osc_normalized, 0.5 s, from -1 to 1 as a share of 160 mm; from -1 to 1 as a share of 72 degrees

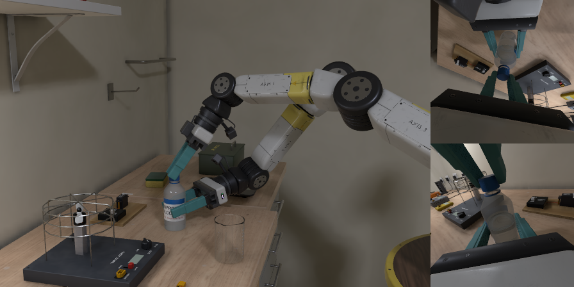R 828 -137 57, 73 64 -26, 66 -75 -1, 55. L 824 -142 156, 51 24 -82, -43 90 0, 26. Camera 417 1010 491, 24 -95 -21, -97 -25 0

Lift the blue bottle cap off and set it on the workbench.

[0.000, 0.002, 0.000, 0.000, 0.000, 0.000, 0.09, -0.005, 0.002, 0.000, 0.000, 0.000, 0.000, 0.21]
